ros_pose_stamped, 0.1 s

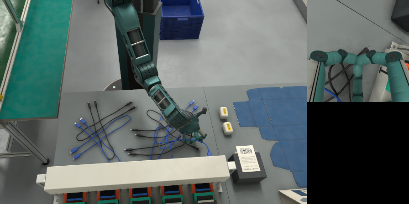R 379 501 38, 8 55 -83, 93 25 26, 1, tips 0 -10 137, 5 3 134, -10 6 136. Base. Camera 887 428 1086, -50 -15 -85, -35 94 4
pose: {position: {x: 0.3795, y: 0.5007, z: 0.0375}, orientation: {x: -0.553, y: -0.781, z: -0.259, w: 0.131}}
gripper: {position: 0.0014}
thumb: {thumb_x: 0.0000, thumb_y: -0.0099, thumb_z: 0.1367}
index: {index_x: 0.0051, index_y: 0.0029, index_z: 0.1342}
middle: {middle_x: -0.0097, middle_y: 0.0056, middle_z: 0.1362}
base: {forward: 0.0000, left: 0.0000, turn_left: 0.000}

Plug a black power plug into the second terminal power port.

pose: {position: {x: 0.3607, y: 0.4933, z: 0.0699}, orientation: {x: -0.594, y: -0.736, z: -0.290, w: 0.146}}
gripper: {position: 0.0000}
thumb: {thumb_x: 0.0000, thumb_y: -0.0032, thumb_z: 0.1318}
index: {index_x: -0.0009, index_y: -0.0001, index_z: 0.1302}
middle: {middle_x: -0.0018, middle_y: 0.0006, middle_z: 0.1302}
